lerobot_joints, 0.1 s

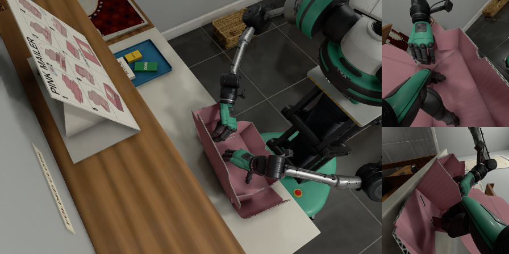R joints 17 51 -36 113 62 -30 -69, 488 -125 843, 69 7 -72, 4 99 13, 0, tips 9 36 124, 20 48 125, 2 48 125, -13 49 121, -28 49 109. L joints 34 21 -40 93 57 -69 -53, 481 9 815, 19 -1 -98, -6 100 -3, 96, tips 15 12 123, 21 -100 126, 4 -104 126, -12 -103 121, -28 -102 103. Torso joints 275. Base. Camera 876 307 1884, -27 -43 -86, -86 52 1
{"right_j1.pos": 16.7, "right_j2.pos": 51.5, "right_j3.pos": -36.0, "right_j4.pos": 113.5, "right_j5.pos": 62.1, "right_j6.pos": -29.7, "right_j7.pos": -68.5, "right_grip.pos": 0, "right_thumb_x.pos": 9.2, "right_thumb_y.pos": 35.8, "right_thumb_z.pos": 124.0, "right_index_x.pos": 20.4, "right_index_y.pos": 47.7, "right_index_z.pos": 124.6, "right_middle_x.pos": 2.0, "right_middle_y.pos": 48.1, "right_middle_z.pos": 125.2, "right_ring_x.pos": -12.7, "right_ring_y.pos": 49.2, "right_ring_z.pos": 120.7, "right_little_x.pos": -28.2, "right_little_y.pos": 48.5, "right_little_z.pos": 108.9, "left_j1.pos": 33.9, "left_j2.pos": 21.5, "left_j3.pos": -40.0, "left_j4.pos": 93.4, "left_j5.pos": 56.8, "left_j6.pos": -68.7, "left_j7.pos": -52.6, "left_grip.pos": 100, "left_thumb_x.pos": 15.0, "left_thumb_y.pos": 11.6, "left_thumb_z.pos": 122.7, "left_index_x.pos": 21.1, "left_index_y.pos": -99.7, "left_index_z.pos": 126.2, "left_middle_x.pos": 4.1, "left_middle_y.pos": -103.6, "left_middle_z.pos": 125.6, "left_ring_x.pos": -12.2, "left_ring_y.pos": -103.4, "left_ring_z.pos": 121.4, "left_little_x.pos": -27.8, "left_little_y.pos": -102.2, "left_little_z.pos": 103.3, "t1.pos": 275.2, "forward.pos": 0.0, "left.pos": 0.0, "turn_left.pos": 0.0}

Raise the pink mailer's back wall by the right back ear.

{"right_j1.pos": 16.9, "right_j2.pos": 51.2, "right_j3.pos": -36.4, "right_j4.pos": 113.3, "right_j5.pos": 62.5, "right_j6.pos": -31.4, "right_j7.pos": -67.3, "right_grip.pos": 0, "right_thumb_x.pos": 19.4, "right_thumb_y.pos": 73.4, "right_thumb_z.pos": 105.1, "right_index_x.pos": 19.4, "right_index_y.pos": 35.3, "right_index_z.pos": 119.6, "right_middle_x.pos": 5.0, "right_middle_y.pos": 39.8, "right_middle_z.pos": 120.7, "right_ring_x.pos": -11.7, "right_ring_y.pos": 44.5, "right_ring_z.pos": 118.4, "right_little_x.pos": -26.6, "right_little_y.pos": 47.4, "right_little_z.pos": 108.4, "left_j1.pos": 34.2, "left_j2.pos": 21.7, "left_j3.pos": -40.3, "left_j4.pos": 93.0, "left_j5.pos": 57.3, "left_j6.pos": -69.6, "left_j7.pos": -53.5, "left_grip.pos": 90, "left_thumb_x.pos": 15.9, "left_thumb_y.pos": 4.9, "left_thumb_z.pos": 124.4, "left_index_x.pos": 22.1, "left_index_y.pos": -92.7, "left_index_z.pos": 127.2, "left_middle_x.pos": 4.1, "left_middle_y.pos": -103.3, "left_middle_z.pos": 125.7, "left_ring_x.pos": -12.2, "left_ring_y.pos": -103.4, "left_ring_z.pos": 121.3, "left_little_x.pos": -27.8, "left_little_y.pos": -102.3, "left_little_z.pos": 103.2, "t1.pos": 274.5, "forward.pos": -0.1, "left.pos": 0.0, "turn_left.pos": 0.0}
